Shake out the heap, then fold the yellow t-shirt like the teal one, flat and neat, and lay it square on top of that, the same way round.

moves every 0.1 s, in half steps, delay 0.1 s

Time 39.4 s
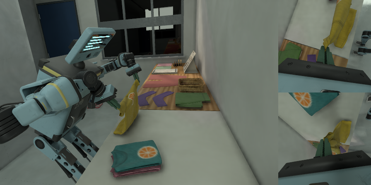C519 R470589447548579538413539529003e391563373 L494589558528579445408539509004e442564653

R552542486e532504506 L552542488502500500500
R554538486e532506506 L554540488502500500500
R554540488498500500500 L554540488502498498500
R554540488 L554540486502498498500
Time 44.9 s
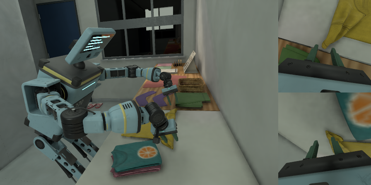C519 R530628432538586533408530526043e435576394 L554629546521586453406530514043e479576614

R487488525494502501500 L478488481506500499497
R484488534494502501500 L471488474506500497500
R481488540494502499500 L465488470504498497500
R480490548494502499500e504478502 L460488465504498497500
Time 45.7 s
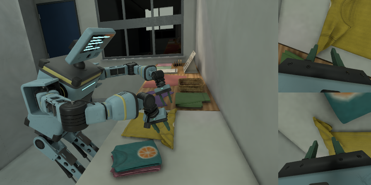C519 R522624449539589524409533525047e436569395 L540624534526589462407533514044e479569615

hold
R500500502 L500500500
hold
hold
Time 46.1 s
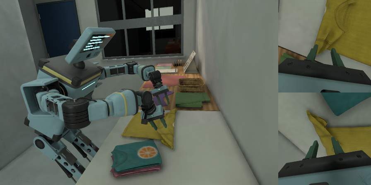C519 R520623455539589522409534525044e437568396 L536623530526589463407534515044e480568614

hold
R497510510490504497500 L497510494505498493500
R495518522483506492503 L493518489512496483503
R495520524479506489500 L493520489516494482500
R496520518477506491494 L495520489518494482495
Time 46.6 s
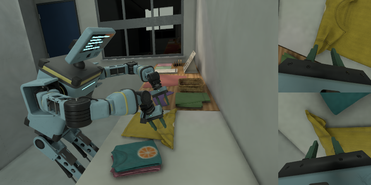C519 R519625457542589516411538524047e439567398 L536625529532589468409538515046e480568613

R496518516477506491500 L499520492516494482500
R499516512479506489493 L499518494516494482497
R499514506479506489500 L500516498517494480500
R500516504479506491500 L502514496514494482500
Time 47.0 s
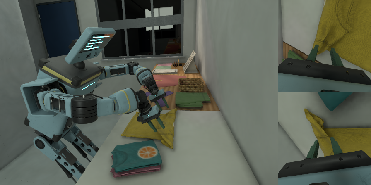C519 R519629460549587499415548521040e443567403 L535630527545587481414548516040e482567607

R500516500487504494500 L502516498509496489500e506500483
R502518500 L502518498e503502492
R502518498 L504518498e503506494
R504516498 L504518498
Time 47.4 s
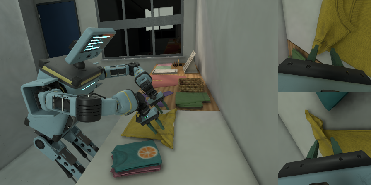C519 R519633461553584489418554518040e446568406 L535633526553584488418555518040e484568604

R506514499 L504514500
R508508499 L506508499
R506504499 L508504499
R508502497 L510502497
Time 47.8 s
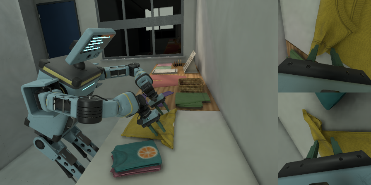C519 R520636460553584489418554518040e446570407 L537636526553584488418555518040e484570603

R512500497 L512500497
R516500498 L515500496
R519500496 L517500496
R519500494 L521500496
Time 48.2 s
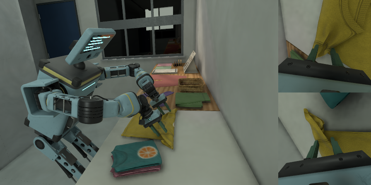C519 R523636460553584489418554518040e447570408 L539636525553584488418554518040e484570601

R521500494 L523500495
R523500497e508496513 L521500494
R514498498 L512500497
R504498498
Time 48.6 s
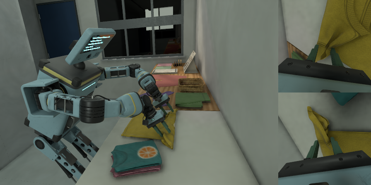C519 R527636459553584489418554518040e448570410 L544636525553584488418554518040e485571599

L500500500
hold
hold
R496502502498500500492 L498502502500500500492
R494504501498500500484 L494504501500500500484
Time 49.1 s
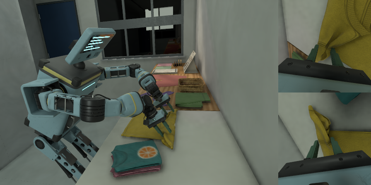C519 R528636459553584489418554518040e448570410 L544636524553584488418554518040e485571599

R494506501 L492506503
R494506501500500500492 L494506501500500500491
R494504501 L494504501
R494502501500500500493 L494504501500500500493
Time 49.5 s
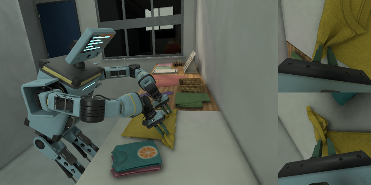C519 R526637459553584488418554518016e448570410 L543637525553584488418554518016e485571599

R496502502
R498502500500500500495 L498502502500500500495
R498502500500500500495
L498502500
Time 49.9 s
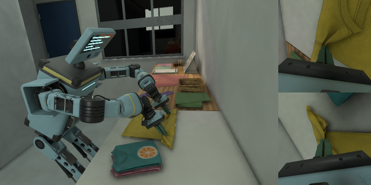C519 R525638459553584488418554518004e448571409 L542638525553584488418555518002e485571600

hold
hold
R500500500500500500490
hold
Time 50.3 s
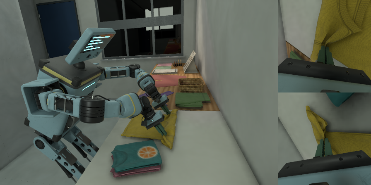C519 R525638459553584488418554518003e448571409 L542638525553584488418555518002e485572600

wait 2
R502488498502500504500 L502488500502502504500
R506476497503500508500 L502476500505504509500
R513472495503500510500 L506470499507506509500e501474492
R517474496503500510500 L510470499507506509500e501472488
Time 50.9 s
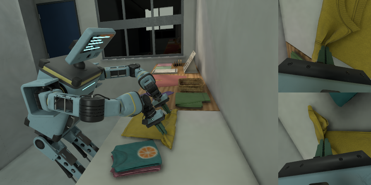C519 R526635459551586489416552518003e448569409 L542636525550586489417552520002e485570600

R523472495503500510500 L514470500507506511500
R525470493503500510500 L518472498505506511500
R531468492503500512500 L527468495505504513500
R539466491502500516500 L535466492504502517500
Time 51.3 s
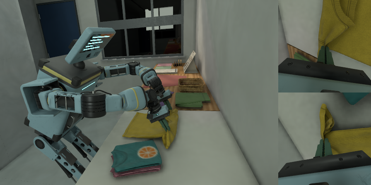C519 R531629457543590491412544519003e450566413 L545629525543590491414544526002e485565596

R544470489504500519500 L544468489504500517500
R545476491504500517500 L548478490504500515500
R541490491501500506500 L544490489
R539500493498500498500 L539500491500500500500
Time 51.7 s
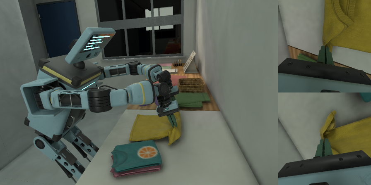C519 R540623455531595493407532520003e455565423 L554623523532594493410533528002e487564585

R535508492499500494500 L535508492499500494500
R533512492499500492500 L533512492499500492500
R531516492497500492500 L531516494499500494500
R529516493497500494500 L529516493497500494500
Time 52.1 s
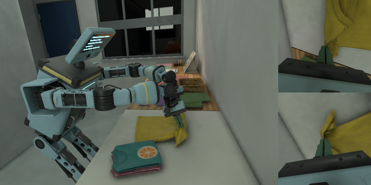C519 R548624454534594493408535520003e457567430 L562624521534594493410535528002e487566577

R527518493499500492500 L527518495497498490500
R525520495497500488500 L525522495497500488500
R523526495497500488500 L523526495497500488500
R523530495497500488500 L523530495497500488500
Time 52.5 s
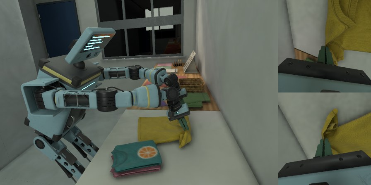C519 R554628452540591491411541519003e459571434 L568628520540591491413541527002e487570573

R523534495497500488500 L521534494497500488500
R518534498497500488500 L519532496497500488500
R510522499 L510522497
hold
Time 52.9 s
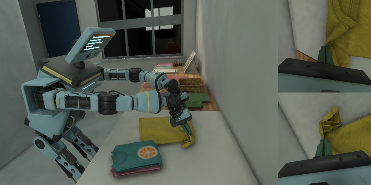C519 R558635452548587490415549518003e459575436 L573635519548587490417549526002e487575572

hold
hold
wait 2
R500500500500500500514 L500500500500500500514
R500500500500500500513
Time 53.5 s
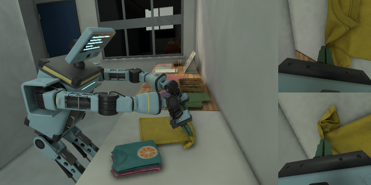C519 R559636452549587490415550518003e459576436 L573636519549587489417550526002e487575572

hold
R500500500
R500500500500500500517 L500500500500500500517
hold
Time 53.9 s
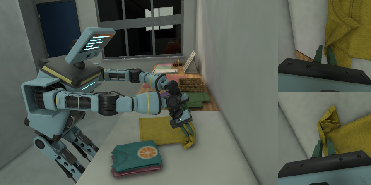C519 R559636452549587490415550518016e459576436 L573636519549587489417550526016e487575572

hold
hold
R500498500 L500498500
R498490500500500502500 L498490502504506500500
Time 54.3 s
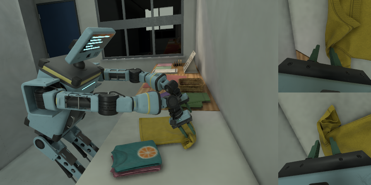C519 R559636451549587490415550518033e459576436 L573636519549587489417550526033e487575572

R494478501502500504500 L494478501508512501500
R490462503502500504500 L490464503508514503500
R488454503500500504500 L488454503508512503500
R485456504502500504500 L485456504508512503500
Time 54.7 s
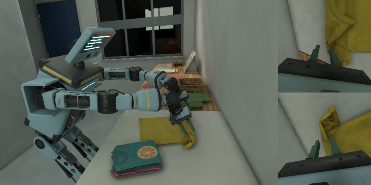C519 R557630452547588490414548518033e459573435 L572630519547588490419547536033e487572573

R481464504501500506500 L483462504510516503500
R478474499501498508500 L476474501514532504500
R476482499501496510500 L468480496517546506500
R468488498501494512500 L460486499521552507500
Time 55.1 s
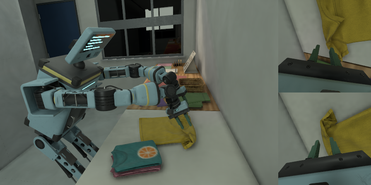C519 R552622452542591491411542518033e457567430 L566622520541590489429539559033e487566578

R462490497501494512500 L450486496522554505500
R456490495501494512500 L442488499522554505500
R452492496501494512500 L434490498521554507500e496478530
R450494494501496512500 L432490498519554506500e497474526
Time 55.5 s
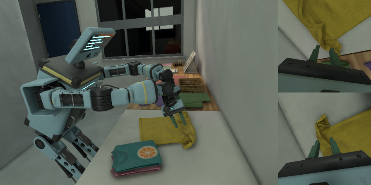C519 R544620451535594493407535514033e455565425 L555620519534593489455527585033e487564583

R448494494501496512500 L430492497519552506500
R448494496501494512500 L428494497521552507500
R450496496501494512500 L432496500521554507500
R452498496501494512500 L436498498521554507500
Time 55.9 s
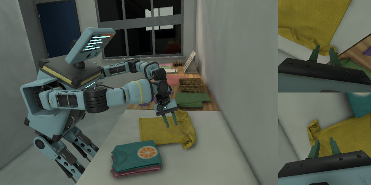C519 R533619450527596494404527510033e452563417 L540618518526596491492511599033e486559588

R454500496501494512500e487486478 L438500498519552506500
R458502497501494510500e488490480 L442500497515550506500
R460502497501496510500 L448502496509548505500
R460506497503496510500 L448506496507548507500
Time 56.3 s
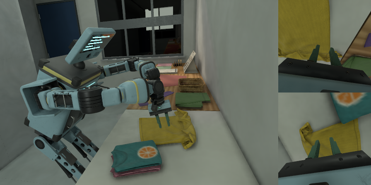C519 R523619450519598496402520506033e448561411 L527618518519598495531499595033e486557590

R462508497503496508500 L448510496507548507500
R462510497501494508500 L450510494505548505500
R462512497501494508500 L451512492505548505500
R462514497501496508500 L451514492507548507500
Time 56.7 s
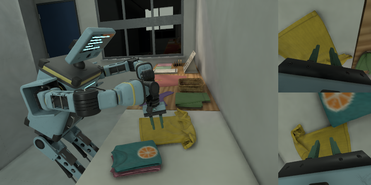C519 R514621449513599497401513502033e445561406 L515620516513599494564497577033e485557593

R462514497501496508500 L453516492507548507500
R462518497501494508500 L451520492507548507500e503500494
R464518498501494508500 L453520492505546507500
R464520498501496508500e491502489 L455522492505548507500
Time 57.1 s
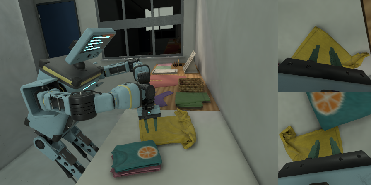C519 R506625448507600499400507499033e442563402 L505624515506600495587497549033e486558592

R466520498501496508500 L457524493507548505500
R466524498501496508500 L457528493507548505500
R466526498501496508500 L459528493505546505500
R480514498 L476516495503526504500
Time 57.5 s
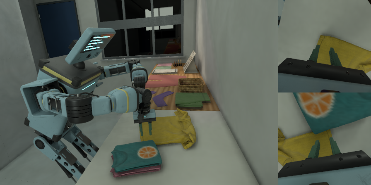C519 R498629448501600499400501495033e440564399 L495629513501600499599499513033e486561589

R494504499500498502500 L492504499502508502500
hold
L500500500
R500504500500500500504 L500504500500498500504
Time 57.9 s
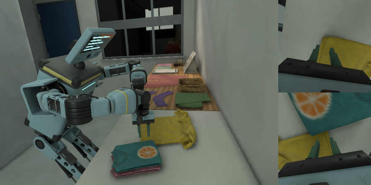C519 R497630448500600499400500494033e439565398 L493630513500600500600500506033e487562588

R500520502 L498520502
R500536502502500500503 L498536502
R500538502 L498538504
R500532500 L500532502
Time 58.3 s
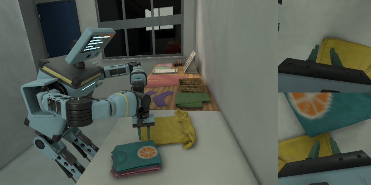C519 R497636448500600500400500494033e439567398 L493636513500600500600500506037e487564588

R500522500 L500522502498500498500
R500516500 L500514500498500498503
R500510502 L500510500500500500500
R500506500 L500506500500500500497
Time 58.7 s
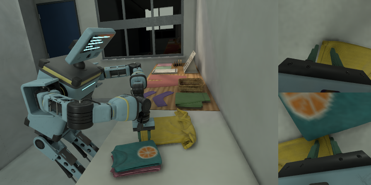C519 R497640448500600500400500494036e439570399 L492640513500600500600500506040e487567588

L500504500
hold
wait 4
R500502500
R500504500 L500502500
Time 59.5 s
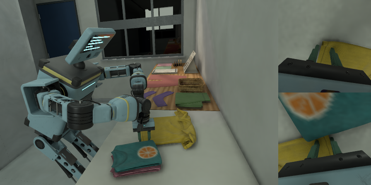C519 R497641448500600500400500494036e439571399 L492641513501600500600500506036e487568588

R500506500 L500504500
R500506500 L500506500
R500506500 L500506500
R500506500 L500506500
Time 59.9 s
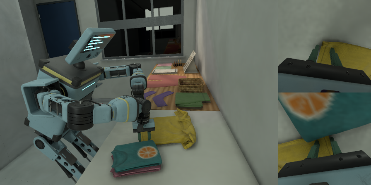C519 R497642448500600500400500494036e439571399 L492641513501600499600499506036e487568588

L500508500
R500506500
R500506500500500500494 L500506500500500502494
hold
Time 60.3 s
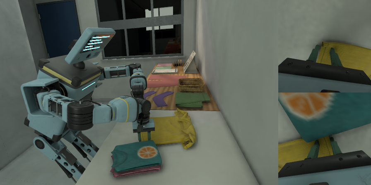C519 R497642448500600500400500494036e439571399 L492642513501600499600499506036e487568588

hold
hold
hold
hold
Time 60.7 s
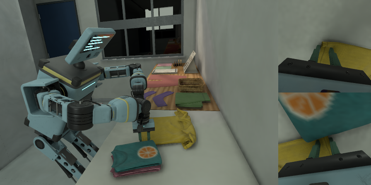C519 R497642448501600500400501494031e439571399 L493642513501600499600499506030e487568588

hold
R498508500 L498504500
hold
R498506500 L500506500
hold
hold
R500506500
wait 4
R500508500
hold
R498506500
hold
hold
R500506500500500502494 L498506500502500500494
hold
R500508500 L500506500500500502500
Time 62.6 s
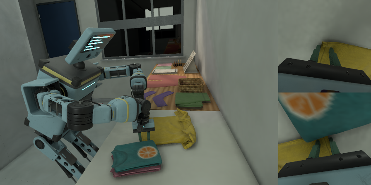C519 R497642448501600500400501494030e439571399 L493642513501600500600499506030e487568587

R498508500 L500506502
hold
R498506500500500502497
R498506500500500502509
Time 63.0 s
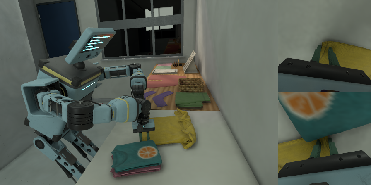C519 R497642448501600500400501494025e439571399 L493642513501600499600499506024e487568588

hold
R498508500500500500495 L498506502500500502494
hold
R498506498500500502497
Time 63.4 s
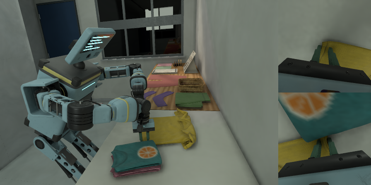C519 R497642448501600500400501495019e439571399 L493642513501600499600499506022e487568588

hold
R498506500500500502496 L500506500502500500494
hold
R498508500 L498506502500500502497
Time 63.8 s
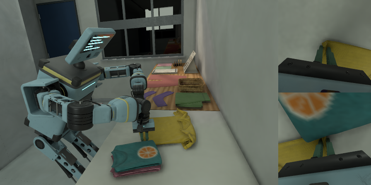C519 R497642448501600500400501495012e439571399 L493642513501600499600499506013e487568588

L498506502500500502500
R498506500500500502496 L498506500500500502497
hold
hold
